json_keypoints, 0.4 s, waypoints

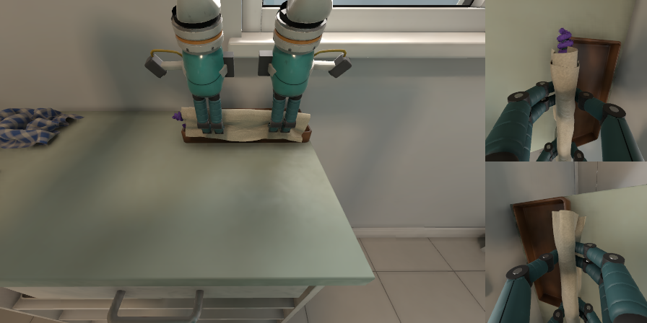R 522 -70 868, 34 -1 -94, -94 2 -34, 12, tips 0 -15 144, 12 15 146, -12 14 146. L 520 54 866, 32 0 -95, 95 -2 32, 12, tips 0 15 145, 12 -15 146, -12 -15 146. Base. Head 0 42. Camera 192 0 1049, 74 0 -67, 0 -100 0
{"right": {"points": [480.8, -69.4, 980.8, 536.6, -70.5, 873.4, 506.8, -69.9, 862.6], "thumb": [0.0, -14.5, 144.1], "index": [11.5, 14.8, 146.1], "middle": [-11.5, 13.8, 145.6]}, "left": {"points": [481.5, 53.9, 979.6, 535.3, 54.1, 871.1, 504.6, 54.6, 860.7], "thumb": [0.0, 14.9, 144.7], "index": [11.5, -14.5, 145.9], "middle": [-11.5, -14.8, 145.6]}, "base": [0.0, 0.0, 0.000], "head": [-0.002, 0.733]}

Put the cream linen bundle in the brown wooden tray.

{"right": {"points": [521.4, -77.0, 978.3, 575.1, -78.0, 870.5, 556.5, -77.7, 863.1], "thumb": [0.0, -11.7, 143.2], "index": [11.5, 12.4, 145.6], "middle": [-11.5, 12.9, 145.8]}, "left": {"points": [522.1, 47.1, 975.8, 574.2, 46.4, 867.3, 555.4, 46.7, 860.1], "thumb": [0.0, 11.7, 143.6], "index": [11.5, -12.8, 145.2], "middle": [-11.5, -12.4, 144.8]}, "base": [0.0, -0.2, 0.000]}
